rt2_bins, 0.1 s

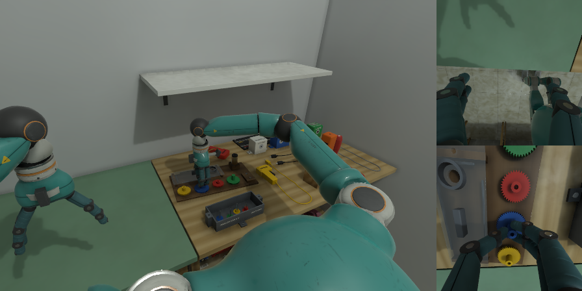R 601 -56 43, 0 0 -100, -100 0 0, 2, tips 0 -9 145, 12 10 146, -12 11 146. L 361 361 221, 0 0 -100, 0 -100 0, 126, tips 0 75 145, 12 -74 147, -12 -74 147. Base. Camera -94 239 617, 78 -41 -48, -46 -89 2

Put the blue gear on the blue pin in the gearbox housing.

0 128 129 135 128 128 128 255 128 128 128 128 128 128 128 128 128 128 128 128 128 128 128 0 128 128 128 128 128 128 128 128 128 128 128 128
